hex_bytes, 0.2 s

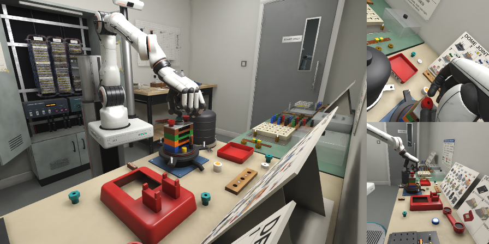R 9 193 698, 2 100 0, 91 -2 -42, 15, tips 24 41 155, 25 93 156, 9 62 105, -14 57 94, -30 56 84. Base. Camera 361, 0 29 96, 100 -1 0

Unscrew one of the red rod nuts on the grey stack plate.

8037FF80580B7F19C0E2E800800800800800800800800800800800800800800800800800800
